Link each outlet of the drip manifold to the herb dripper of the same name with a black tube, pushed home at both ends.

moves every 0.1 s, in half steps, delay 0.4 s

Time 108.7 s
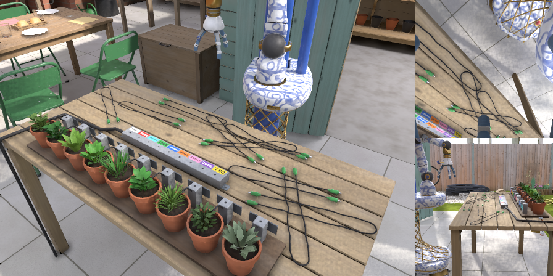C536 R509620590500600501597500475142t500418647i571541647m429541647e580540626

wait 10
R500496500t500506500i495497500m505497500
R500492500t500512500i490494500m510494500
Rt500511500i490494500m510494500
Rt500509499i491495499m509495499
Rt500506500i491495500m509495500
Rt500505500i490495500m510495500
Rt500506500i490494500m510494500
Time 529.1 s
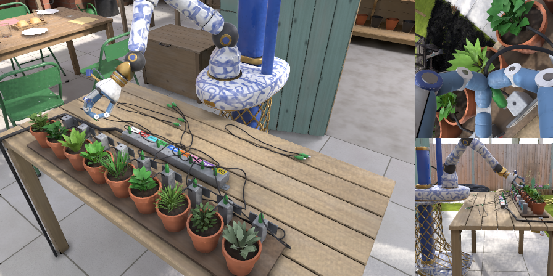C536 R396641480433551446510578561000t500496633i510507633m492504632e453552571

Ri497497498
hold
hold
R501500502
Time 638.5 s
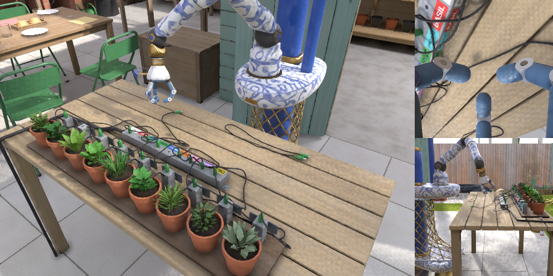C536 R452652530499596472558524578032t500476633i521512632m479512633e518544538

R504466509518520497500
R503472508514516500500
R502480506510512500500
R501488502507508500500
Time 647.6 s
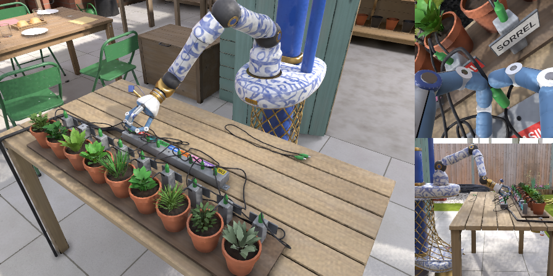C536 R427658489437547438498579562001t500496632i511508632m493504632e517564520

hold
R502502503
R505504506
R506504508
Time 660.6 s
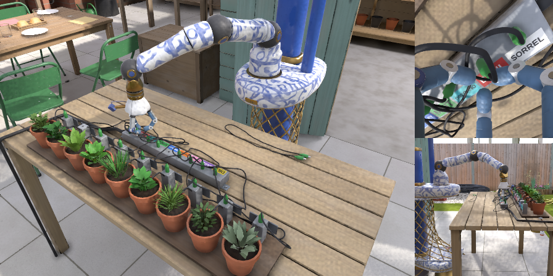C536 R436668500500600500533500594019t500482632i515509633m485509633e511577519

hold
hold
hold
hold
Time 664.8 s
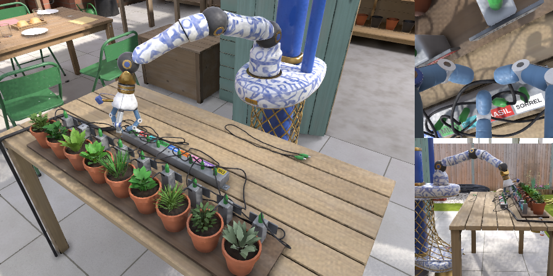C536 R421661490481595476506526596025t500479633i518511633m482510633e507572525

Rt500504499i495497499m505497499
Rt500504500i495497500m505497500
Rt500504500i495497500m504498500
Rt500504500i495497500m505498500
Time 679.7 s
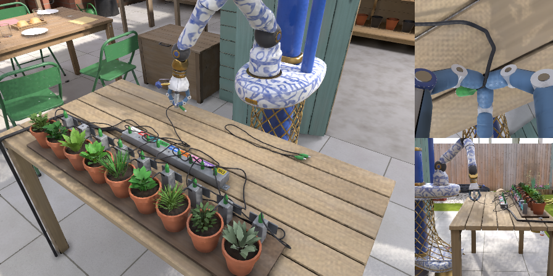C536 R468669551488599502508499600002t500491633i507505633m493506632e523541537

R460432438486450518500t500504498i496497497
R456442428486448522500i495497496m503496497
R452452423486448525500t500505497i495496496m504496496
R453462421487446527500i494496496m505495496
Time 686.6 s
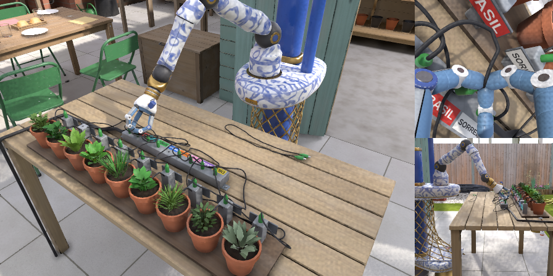C536 R430665493457569442410472534001t500492632i507505632m494506632e501555549

R502506503523504484500t500503499
R505506504523504481500m501496499
R503506505522502482500
R502506503515502490500t500502499
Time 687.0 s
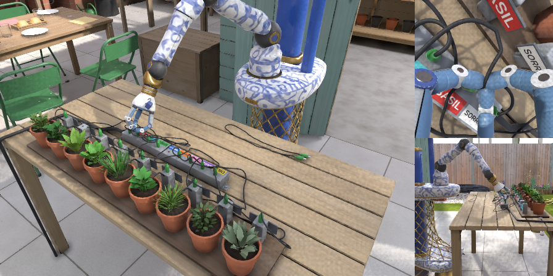C536 R431665495466582454407479531002t500492632i507505632m493507632e503554548

hold
hold
hold
R501506502511500492500
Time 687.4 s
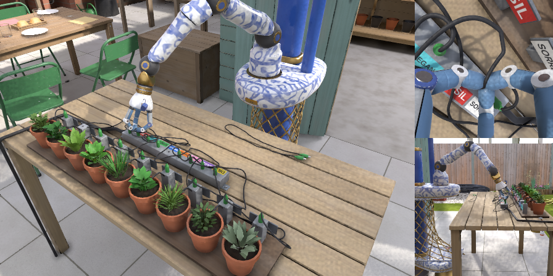C536 R432665496474590466406485530002t500492632i507505632m494507632e509556535

R504508502518502484500
R504508502523502484500
R502510503523502484500
R501512502523502481500
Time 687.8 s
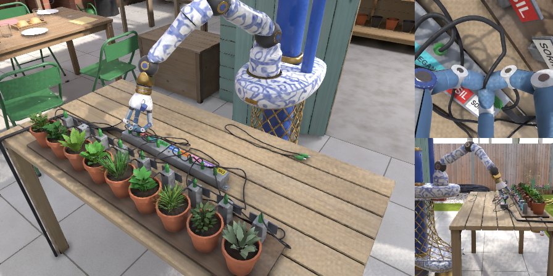C536 R432665496475591468406485530002t500492632i507505632m494507632e510557533

R503512500522502482500
R501510502515502490500
hold
hold
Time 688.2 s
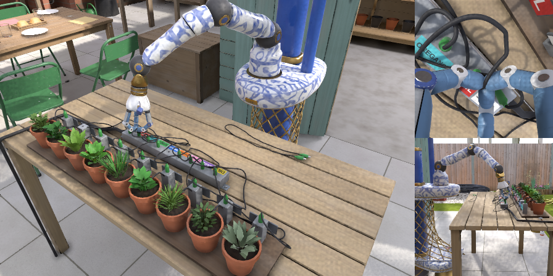C536 R433666497487598483405492530001t500492631i506505632m494507631e511564526

R501510502t500504499i496496497m503495498
R501512502t500508496i490493492m509491493
R501516502t500513492i484489485m515488486
R501518502t500515490i481488482m517486483
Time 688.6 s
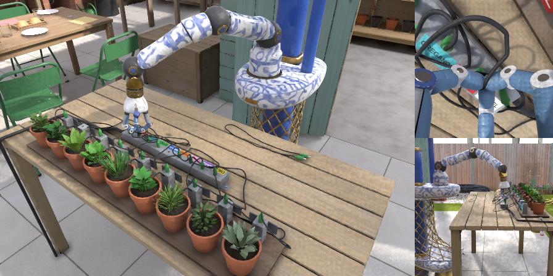C536 R433666497493599491405496530001t500492631i506505632m494507631e509571524

R500520500
R500524500
R500526500
R501526502
R500526503
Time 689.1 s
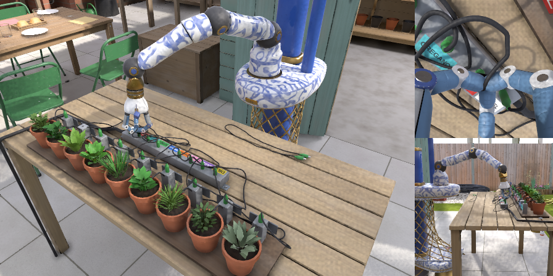C536 R433667497493599491405496530000t500493629i506505630m495507630e509571524

hold
hold
hold
R502514503t500512493i484490486m514489487
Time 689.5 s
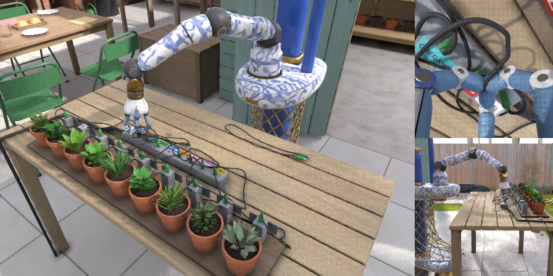C536 R433668496493599491405496530000t500493629i506504630m495507629e509572523

R501510502t500501499i496496495m503495496
R501506502t500487503i510505501m489503502
R501502502t500483504i515508502m484506503
R501496502t500482505i515509503m483506504
R502492499t500491502i509505503m484505504
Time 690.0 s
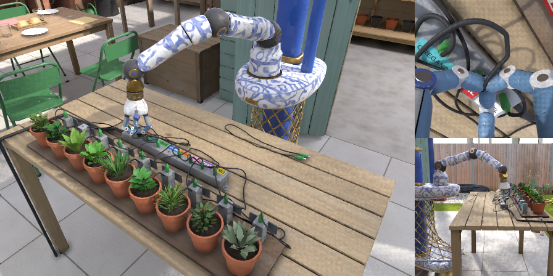C536 R433668496493599491405496530000t500493629i506504630m495507629e509573523

R501490502t500498500i504502501m495501501
R502486503
R506478508m502499500
R509472513m502499500
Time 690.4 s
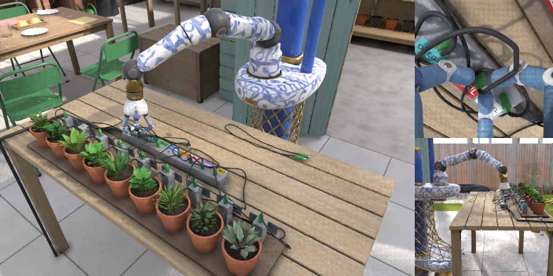C536 R433668497493599492405496530030t500476633i519511632m481512632e509572524

R513466515
R514462517
R508474511
hold
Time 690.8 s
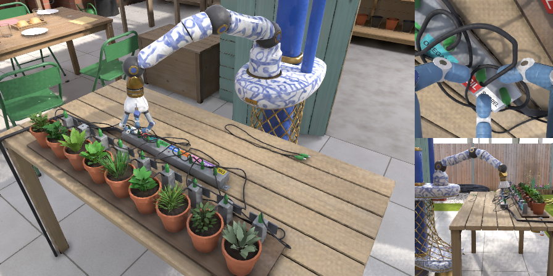C536 R433665497493599492405496530034t500476633i521512633m478513633e510569524

R500500500
hold
R503498500500498500500
R515490504500494500500
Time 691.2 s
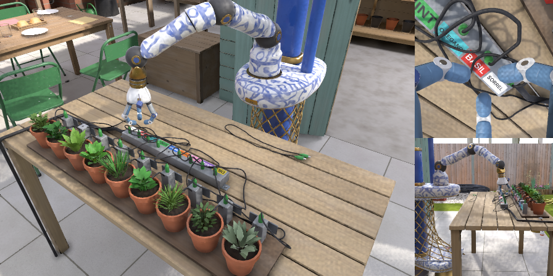C536 R436658500493599491405496530033t500476632i521512633m479512633e513563525

R532480507501484502500
R558478502504462502500
R579484497505442504500e553444502
R590488495506434505500
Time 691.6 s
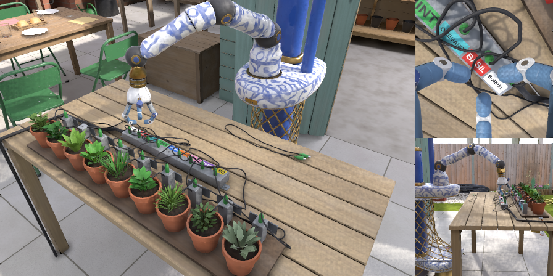C536 R436658500493599491405496530033t500476632i521512633m479512633e513562525

R594492494508432504500
R596498493507432503500
R596500490507434503500
R596500490507434503500
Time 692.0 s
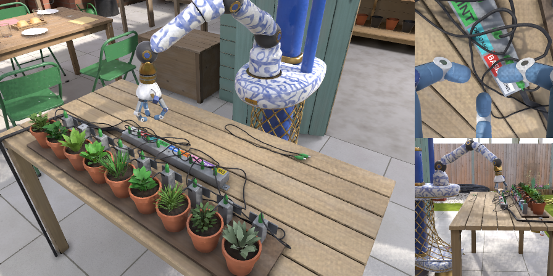C536 R450654500493599492400493497033t500476632i521512633m479512633e524549526

R598502489506434501500
R598506489506436501500
R598508489506436501500
R597508487506436501500
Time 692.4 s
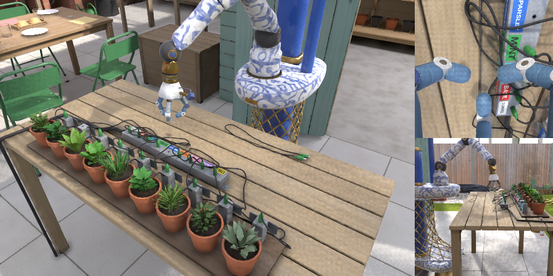C536 R471653498494600493415491448033t500476632i521512633m479512633e535539530

R597508487506436501500
R598508489506436501500
R598510489504436502500
R597512487504436502500
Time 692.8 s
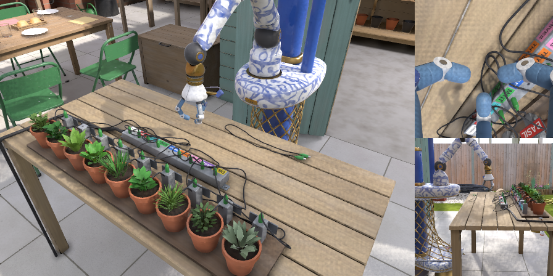C536 R493654496495600495451493413033t500476632i521512633m479512633e543533534

R597512487504436499500
R597514487504436499500
R595514488503436500500
R596516486503436500500e533502488
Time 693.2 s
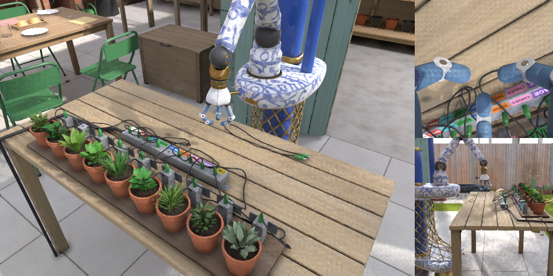C536 R512656493496600496492495400033t500476632i521512633m479512633e548530535

R596518486503436500500
R594518487503436500500
R595520488503436498500
R594524487503436498500
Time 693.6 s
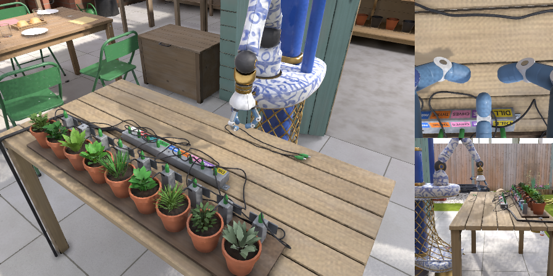C536 R533659490497600497540498409033t500476632i521512633m479512633e555529534

R593526485502434499500
R589530487502434499500
R582532488502438499500
R559532490502460499500
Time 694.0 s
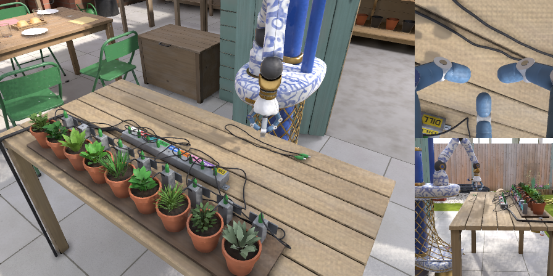C536 R554664487498600498579501439033t500476632i521512633m479512633e561531530

R534528496
R514516500499498498500
hold
R500500500
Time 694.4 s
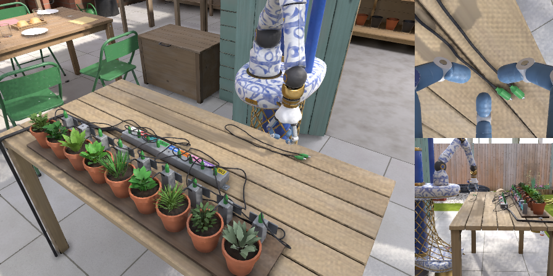C536 R574670483499600500599501484033t500476632i521512633m479512633e568536524

hold
Rt500502500i498499500m503499500
R500500493t500505500i496497500m505497500
R500502486500498500500
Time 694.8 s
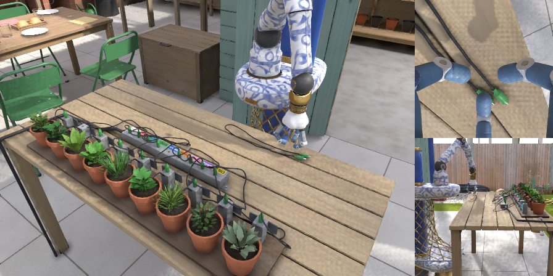C536 R578674483500600500600500490033t500476632i521512633m479512633e570539521

R499504474500494500500t500504500i496497500
R500506466500490500500t500502498i496498497m505497497
R500514466500488500500t500510494i485492490m515491489
R501520467500486500500t500500499i498499499m502499499
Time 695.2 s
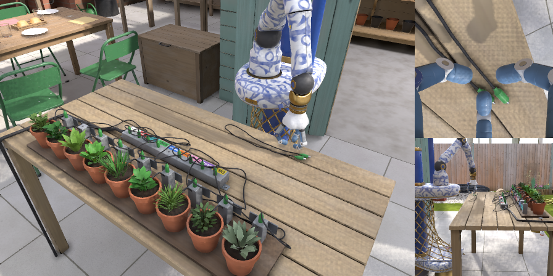C536 R578674482500600500600500490027t500479632i519511633m482510633e570539520

R500528476500488500500t500506497i491495495m508496495
R500532483499490498500t500496504i507504506m492505506
R500524490t500497503
R500516497i507504505
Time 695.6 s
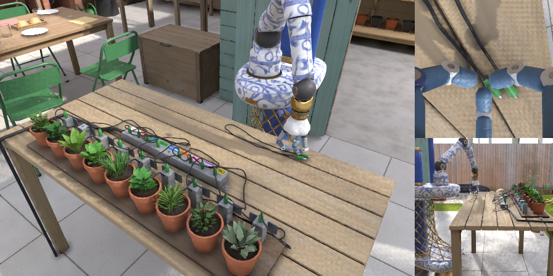C536 R578677475500600500600500498008t500486629i510506628m492505627e568543517

hold
Ri504503503
Ri505503504
Ri506504504
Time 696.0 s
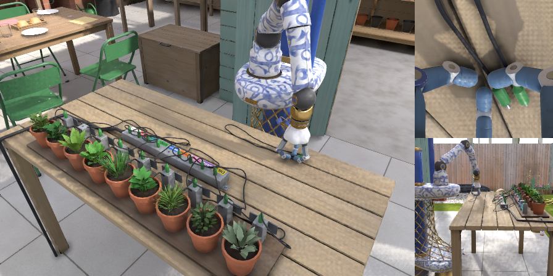C536 R578683471500600500600500504015t500483632i513507631m487508632e567549512

Ri506504505
Ri507504505
Rt500505500i504503503m504497500
Ri503502503
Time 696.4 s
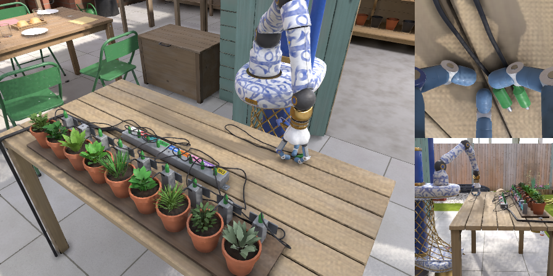C536 R578683471500600500600500504017t500482632i513507630m485509633e567549511

Rt500505500m504497500
Rt500504500m505498500
Rt500504500m505498500
Rt500504500m505498500
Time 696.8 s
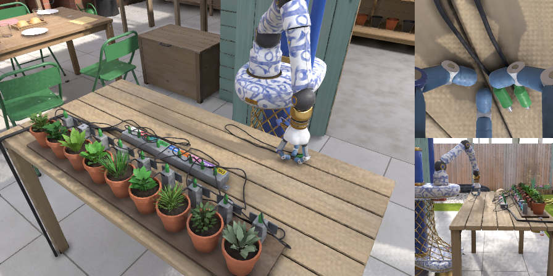C536 R578683471501600500600499504014t500486632i513507630m487507633e567549511

Rt500504500m504497500
Rt500504500m504497500
Rt500505500m504497500
Rt500505500m505497500
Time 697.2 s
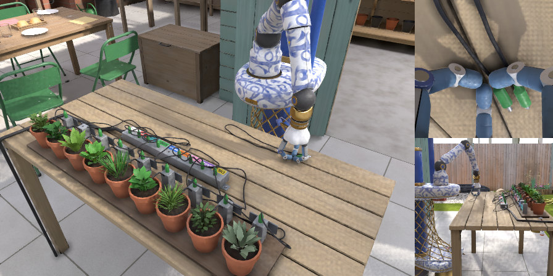C536 R578683471501600500600499504006t500491632i513507630m493505633e567549511

Rt500506499m505496499
Rt500507499m505496499
Rt500504497i499500500m504496496
Rt500506495i496498498m507494493
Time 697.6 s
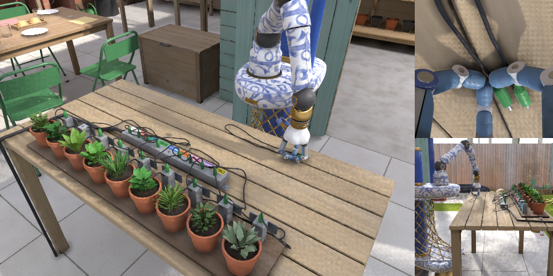C536 R578683471500600500600500504004t500493634i513507630m494504634e567549512

Rt500508493i493496496m510492491
hold
R501500502i496497498
R500492500
